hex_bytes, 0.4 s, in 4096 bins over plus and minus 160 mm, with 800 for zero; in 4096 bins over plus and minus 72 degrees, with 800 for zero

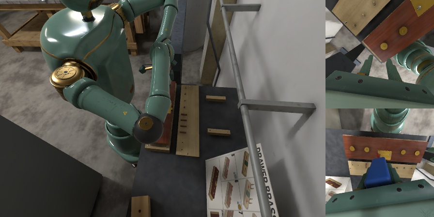R -27 559 496, -1 100 0, -17 0 99, 42. L -28 663 726, 0 100 0, -87 0 -49, 38. Base. Camera 811, -5 82 57, 100 6 0

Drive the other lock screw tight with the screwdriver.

7FD80689C800800800BF5800800800800800800A68800800800
